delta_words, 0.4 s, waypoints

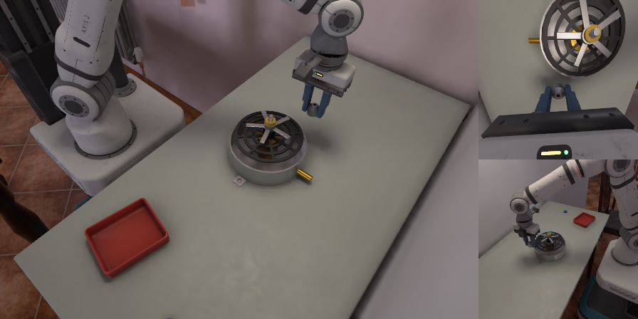R 172 489 532, 0 100 0, -82 0 57, 26. Camera 604, 1 79 62, 100 -1 0

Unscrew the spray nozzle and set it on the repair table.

R right 27 down 53 away 12 cw 50 tipright 1 close 26
